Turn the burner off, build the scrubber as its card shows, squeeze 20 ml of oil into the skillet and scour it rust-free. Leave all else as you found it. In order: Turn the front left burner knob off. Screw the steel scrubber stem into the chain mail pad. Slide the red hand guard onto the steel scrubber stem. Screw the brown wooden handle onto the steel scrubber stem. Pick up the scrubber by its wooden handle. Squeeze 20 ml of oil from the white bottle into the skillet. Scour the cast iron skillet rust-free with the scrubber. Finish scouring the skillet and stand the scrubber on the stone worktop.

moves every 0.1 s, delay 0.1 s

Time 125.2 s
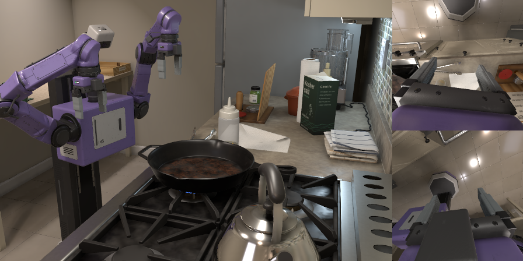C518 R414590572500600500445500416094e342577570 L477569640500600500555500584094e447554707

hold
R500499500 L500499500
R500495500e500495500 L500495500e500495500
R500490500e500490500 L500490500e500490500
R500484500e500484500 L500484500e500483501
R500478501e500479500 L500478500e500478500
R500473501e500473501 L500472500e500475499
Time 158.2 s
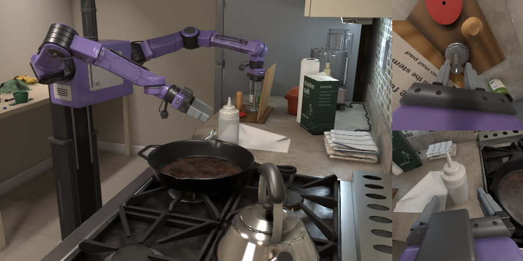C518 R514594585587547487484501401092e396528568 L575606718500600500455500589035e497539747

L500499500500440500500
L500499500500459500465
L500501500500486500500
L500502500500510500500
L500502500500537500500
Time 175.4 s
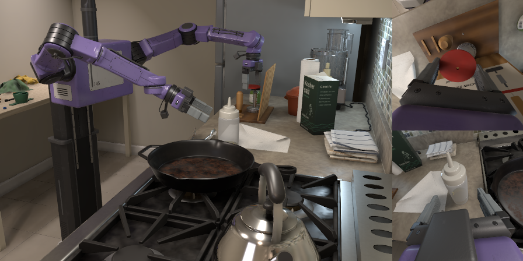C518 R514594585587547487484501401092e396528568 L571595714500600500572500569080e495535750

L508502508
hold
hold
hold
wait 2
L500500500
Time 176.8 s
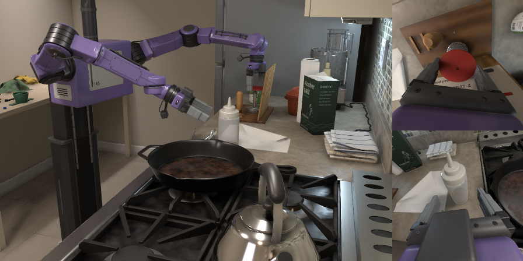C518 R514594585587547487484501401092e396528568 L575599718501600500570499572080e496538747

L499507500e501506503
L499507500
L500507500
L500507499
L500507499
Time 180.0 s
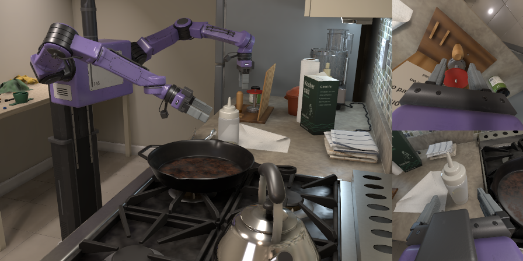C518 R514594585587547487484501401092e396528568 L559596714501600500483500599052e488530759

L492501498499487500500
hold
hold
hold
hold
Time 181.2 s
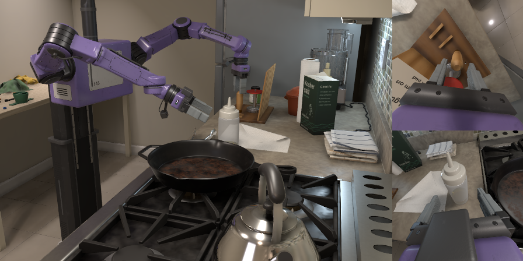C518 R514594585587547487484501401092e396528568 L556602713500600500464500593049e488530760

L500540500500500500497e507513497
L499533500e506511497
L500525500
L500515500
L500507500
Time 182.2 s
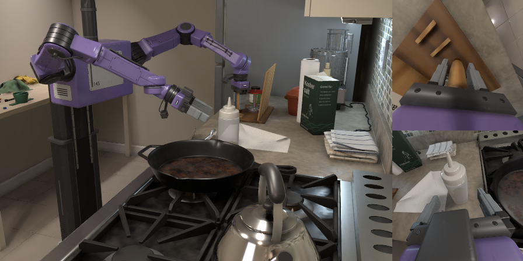C518 R514594585587547487484501401092e396528568 L556620713500600500464500593046e491536758

L500500500500500500460
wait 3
L500495500
L501489499
L501480499499499500500
L500473500500496500500
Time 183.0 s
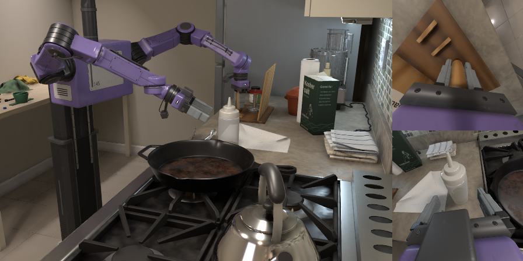C518 R514594585587547487484501401092e396528568 L556618713500600500464500593030e491535758

L500468500500485500500
L499466500500472500500e494484499
L500464499500461500500e493481496
L500463500500455500500e492479494
L500461500500452500500e491475491
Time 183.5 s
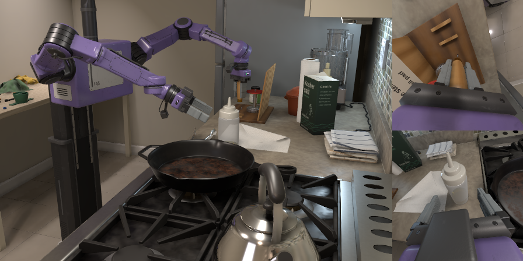C518 R514594585587547487484501401092e396528568 L556605713500600500437500578030e488530758

L501460501500451500500e491474488
L506462502500451500500e494476484
L513467503500451501500e498481478
L523478506500451501500e505490473
L531489507501451500500e512499469
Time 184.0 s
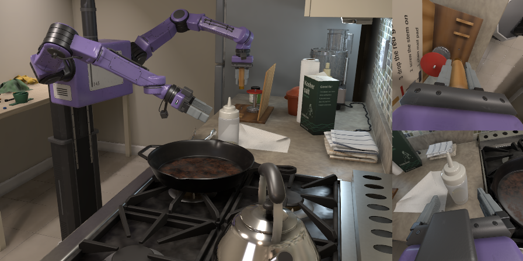C518 R514593585587547487484501401092e396528568 L558590714500600500402500519030e485520753

L534499508501453500500
L534503508501457499500
L530505507500467499500
L526504506500478499500
L517503504500488499500
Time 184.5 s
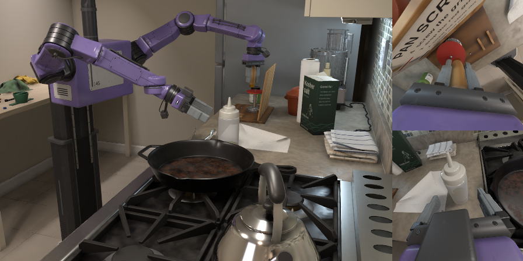C518 R514594585587547487484501401092e396528568 L572589717499600500408499460030e491522741

hold
hold
hold
hold
hold
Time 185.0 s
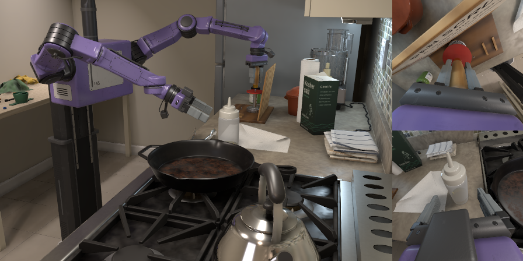C518 R514594585587547487484501401092e396528568 L575590718500600500412500453030e494525737

hold
L500500500
L500501500
L500503500
L500505500
L500506500
L500507500
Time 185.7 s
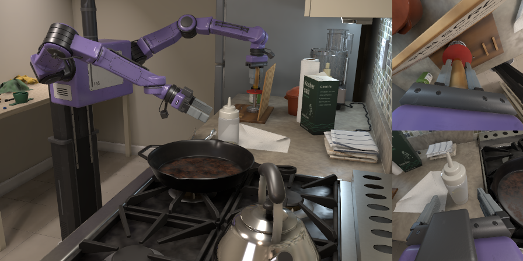C518 R514594585587547487484501401092e396528568 L575591718500600500411500453030e494526737

L500507500
L500507500
L500507500
L500507501
L500506501
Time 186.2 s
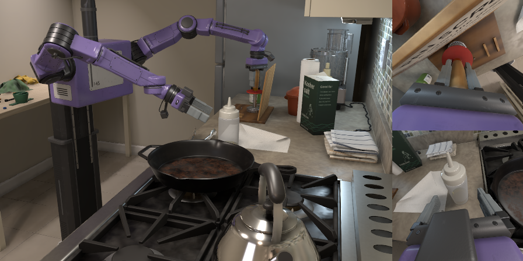C518 R514594585587547487484501401092e396528568 L575594718500600500411500453030e494526737

L500500500
hold
hold
hold
hold
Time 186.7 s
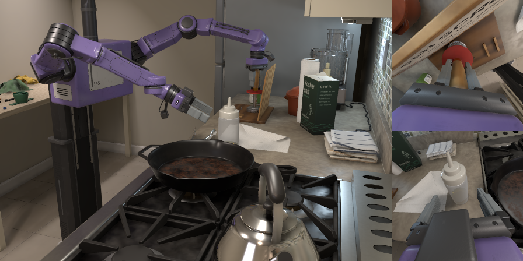C518 R514594585587547487484501401092e396528568 L575594718500600500411500453030e494527737

hold
L500500500500509500500
L500501501500521500500
L500502501500540500500
L500503501500556500500
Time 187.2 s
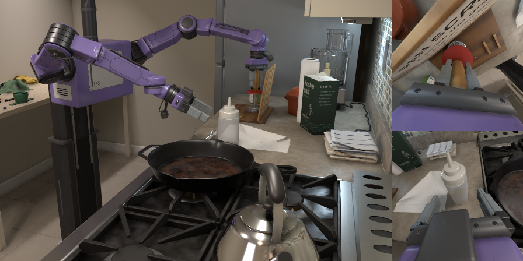C518 R514594585587547487484501401092e396528568 L575594718500600500406500466030e494527737

L500503500500567500500e502510512
L500503500500571500500
L500503500499573500500
L500503500499573500500
L500503500499573500500
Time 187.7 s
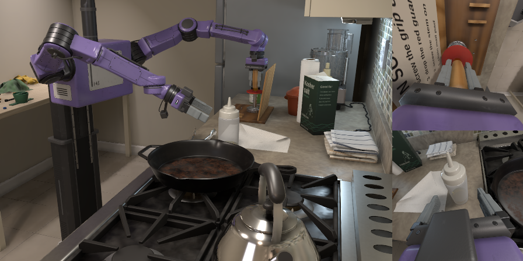C518 R514594585587547487484501401092e396528568 L575594718500600500417500555030e495530741

L500503500500573500500e502511510
L501503500500573500500
L501503500500573500500
L501503500499573500500
L500503500499573500500
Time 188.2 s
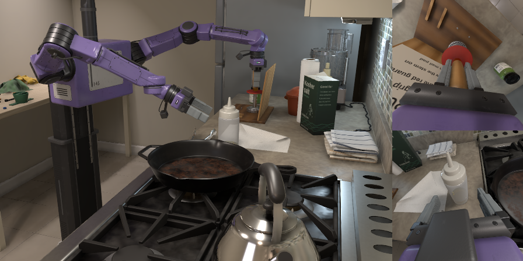C518 R514594585587547487484501401092e396528568 L575594718500600501505499600030e496533744

L500503500499573501500e501511507
L500503500500573501500
L500502500500573501500
L500502500500573500500
L500502500499573500500e502511506
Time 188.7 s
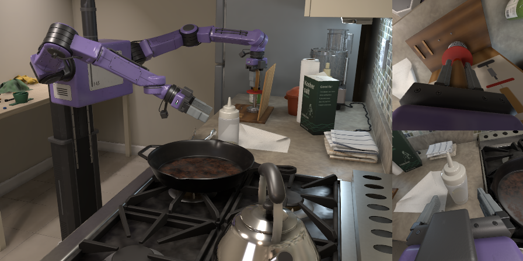C518 R514594585587547487484501401092e396528568 L575594718500600500588500547030e496537747

L500502500499573500500
L500502500500573501500
L500502500500573500500
L499502500500574500500
L499502500500573500500e502510504
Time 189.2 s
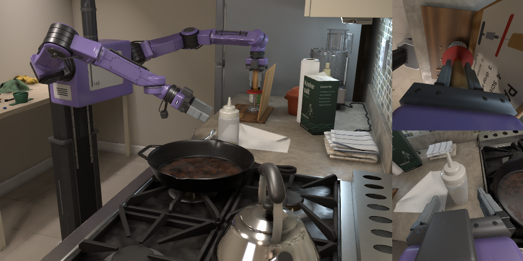C518 R514594585587547487484501401092e396528568 L575594718500600500586500448030e497540748

L499502500500573500500
L500503500500573500500
L500503501500573500500
L500502500500571500500
L500501500500558500500
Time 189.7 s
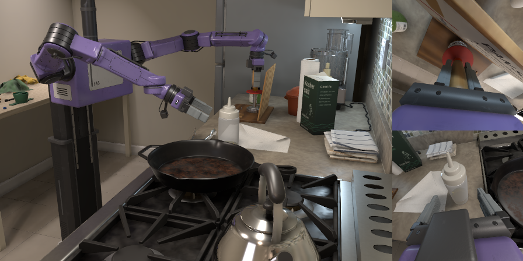C518 R514594585587547487484501401092e396528568 L575594718500600500499500400030e497543749

L500500500500541500511
L500500501500516500500
L500500501500494500500e500503501
L500499500500467500500
L500499499500447500500
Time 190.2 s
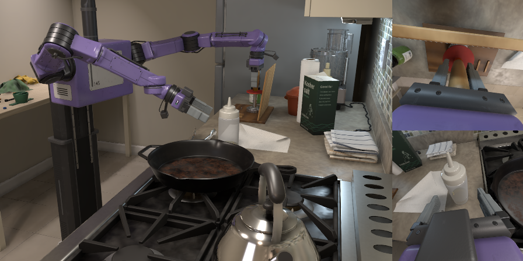C518 R514594585587547487484501401092e396528568 L575594718500600500463500407041e497544750

L500499499500433500500
L500499500500428500500
L500500500500427500500e499495499
L500500500500427500500
L500500500500426500500
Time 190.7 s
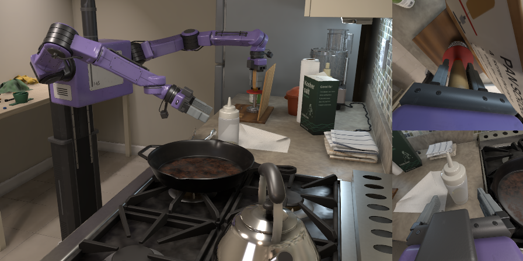C518 R514594585587547487484501401092e396528568 L575594718500600500553500415041e497542749

L500500500500426500500
L499500500500426500500
L499499500501427500500
L499499500501426500500e499492496
L500500500500426500500
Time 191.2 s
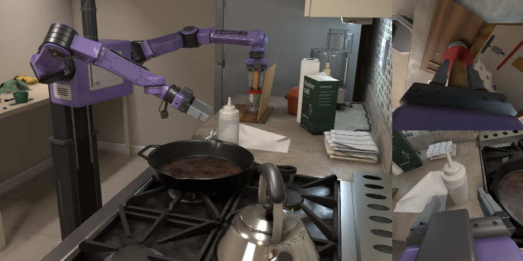C518 R514594585587547487484501401092e396528568 L575594718500600500600500504041e496539748

L500500500500426500500
L500500500500427500500
L500499500500427500500e499493495
L500499500500426500500
L500500500500426500500
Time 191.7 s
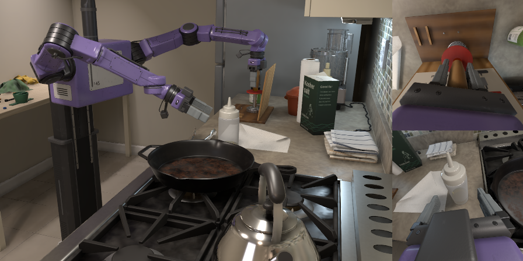C518 R514594585587547487484501401092e396528568 L575594718500600500547500588041e496535746

L500500500500426500500
L500500500500427500500e499492494
L499499500500426500500
L499500500500426500500
L499500500500426500500
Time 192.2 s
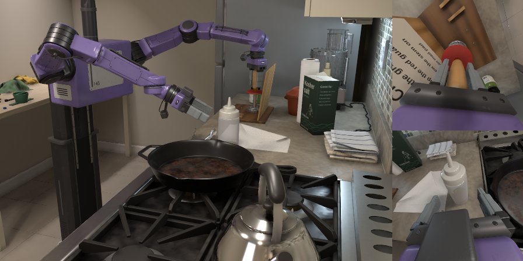C518 R514594585587547487484501401092e396528568 L575594718500600500447500585041e495532743

L500500500500427500500e498492491
L500499500500427500500
L500499500500427500500
L500499501500429500500
L500500500501442500500e499495492
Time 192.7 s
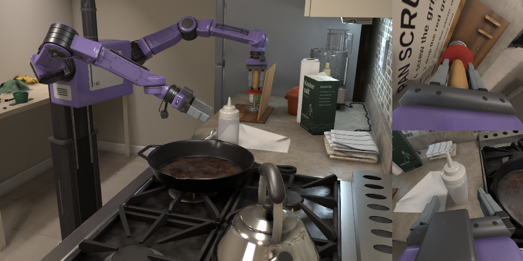C518 R514594585587547487484501401092e396528568 L575594718500600500400500496041e495528739

L500500500501458500500
L500500500500476500500
hold
hold
hold
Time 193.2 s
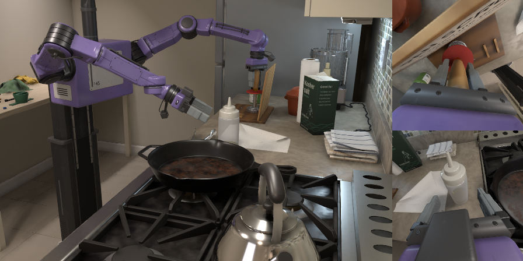C518 R514594585587547487484501401092e396528568 L575594718500600500413500450041e494527737

hold
L500500500500510500460
L500501500500522500500
L500502500500541500500
L500503500500556500500
L500503500500567500500
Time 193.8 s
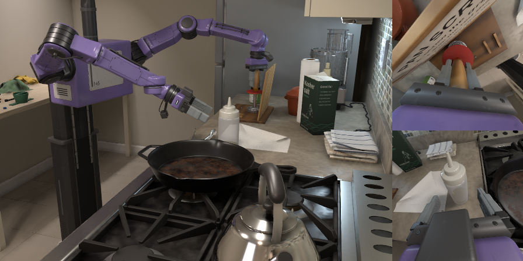C518 R514594585587547487484501401092e396528568 L575594718500600500405500469030e494527738

L500503500500571500500e502510512
L500503500500573500500
L500503500500573500500
L500503500500574500500
L500503500500574501500e501512509
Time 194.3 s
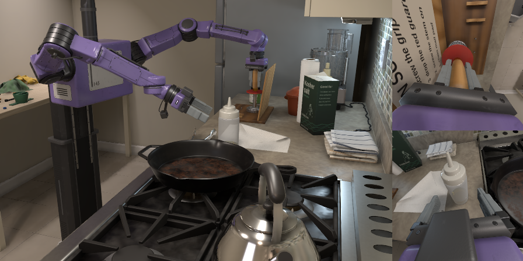C518 R514594585587547487484501401092e396528568 L575594718500600500421500561030e495530742

L500503500500574501500
L500503500500573500500
L500503501500573500500
L500503501500574500500
L500503501500574500500e502511508
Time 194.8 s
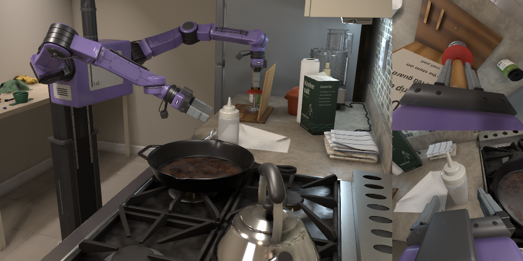C518 R514594585587547487484501401092e396528568 L575594718500600500513500599030e496534745

L500503500500574500500
L500503501500573500500
L500503501500573500500
L500503501500574501500e502512504
L500503501500574501500
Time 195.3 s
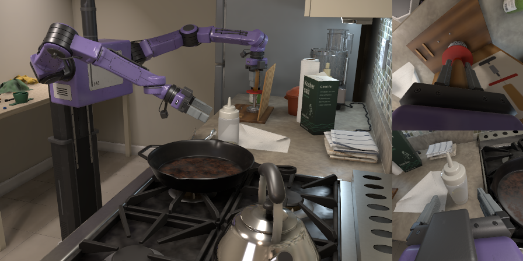C518 R514594585587547487484501401092e396528568 L575594718500600500592500539030e496537747

L500503501500574501500
L500503501499573500500
L500503501499573500500
L500503501500573500500
L501503501500574501500e501510501
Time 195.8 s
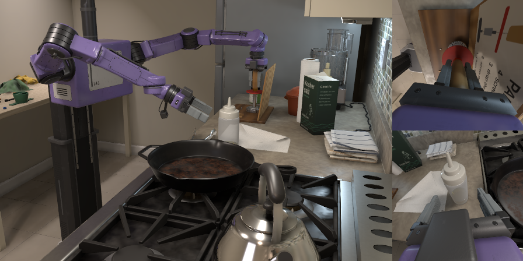C518 R514594585587547487484501401092e396528568 L575594718500600500580500440030e497541749

L501503501500574501500
L501503501500574501500
L500503501500571500500
L500502500500558500500
L500501500500541500511
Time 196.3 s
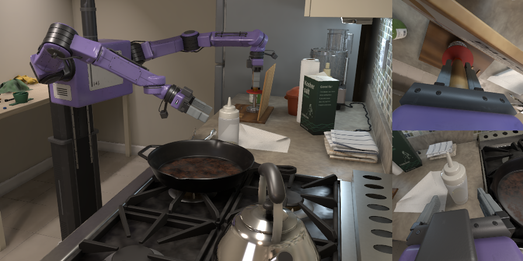C518 R514593585587547487484501401092e396528568 L575594718500600500489500401030e497544749

L501500500500516501500
L501500500500494500500
L500499500500467500500e500500500
L499498499500447500500
L499499500500434500500
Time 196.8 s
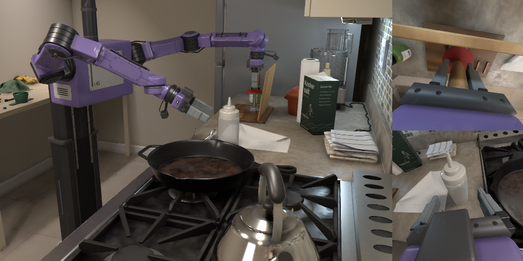C518 R514594585587547487484501401092e396528568 L575594718500600500469500405041e497544749

L500499500500428500500
L500500500500427500500
L500500500500426500500e500494498
L499500500500426500500
L499500500500426500500
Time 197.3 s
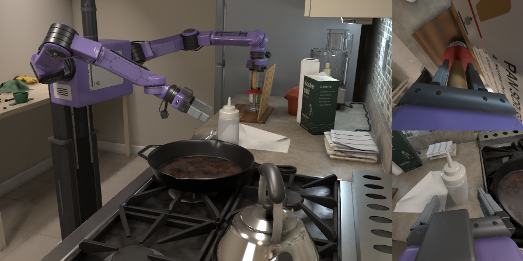C518 R514594585587547487484501401092e396528568 L575594718500600500562500421041e497542749

L500500500500426500500
L500500500500427501500
L500500500500427501500e500494495
L500499500500426500500
L500499500501426500500
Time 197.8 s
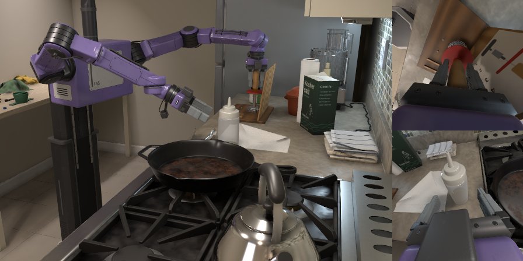C518 R514594585587547487484501401092e396528568 L575594718500600500599500514041e496538748

L499499500500426500500
L499500500500426500500e499492496
L500500500500426500500
L500500500500427500500
L500500500500427500500
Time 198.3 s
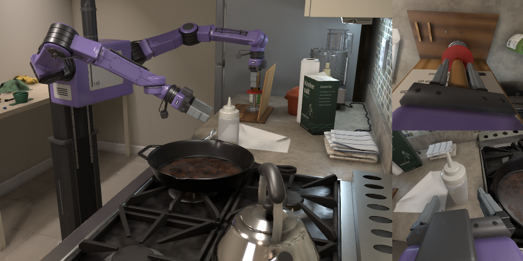C518 R514594585587547487484501401092e396528568 L575594718500600500537500593041e496535746

L500499500500427500500e499492493
L499499500500426500500
L500500500500426500500
L500500500500426500500
L500500500500426500500e499492491
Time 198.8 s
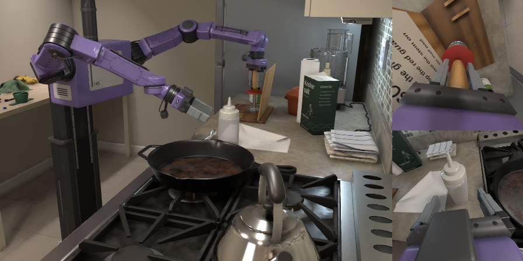C518 R514594585587547487484501401092e396528568 L575594718500600500438500579041e495531743

L500499500500426500500
L500499500500427500500
L500499500500429500500
L500500500500442500500
L500500500500458500500e499496495
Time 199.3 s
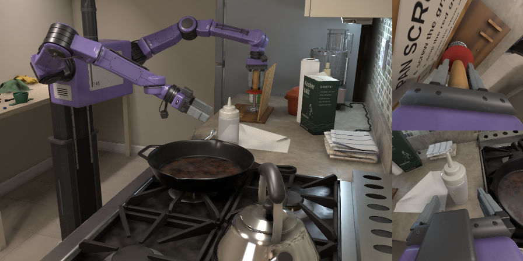C518 R514594585587547487484501401092e396528568 L575594718500600500401500486041e494528738

L499500500500476500500
hold
hold
hold
hold
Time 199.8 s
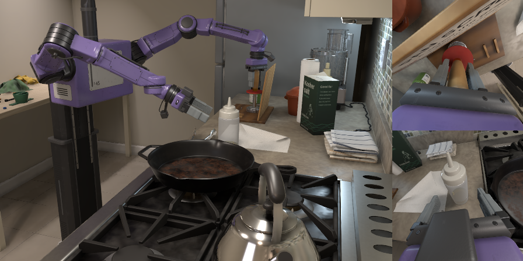C518 R514594585587547487484501401092e396528568 L575594718500600500413500450041e494526737

L500500500500510500460
L500501500500522500500
L500502500500541500500
L500502500500556500500
L500502500500567500500e502510512
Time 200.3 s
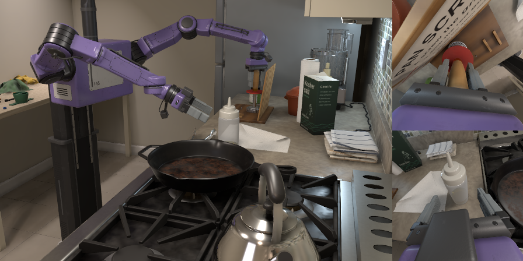C518 R514594585587547487484501401092e396528568 L575595718500600500403500476041e494527738

L500501500500571500500
L500501501500573500500
L500501501500573500500
L500501500500573500500e502511510
L500501500500573500500
